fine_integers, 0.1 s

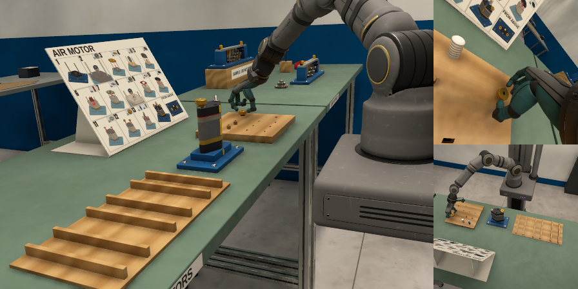R 513 -382 24, 0 0 -100, 94 -33 0, 22, tips 13 15 91, 14 63 92, 6 36 62. Base. Camera 50 783 306, 41 -86 -29, -91 -42 -5
51324,-38150,2430,25661,18114,5,2249,1331,1473,9080,1376,6336,9190,552,3628,6231,0,0,0

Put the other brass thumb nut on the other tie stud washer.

51410,-38201,1933,25682,18133,89,2229,1405,1484,9079,1442,6299,9185,554,3629,6242,1,0,0
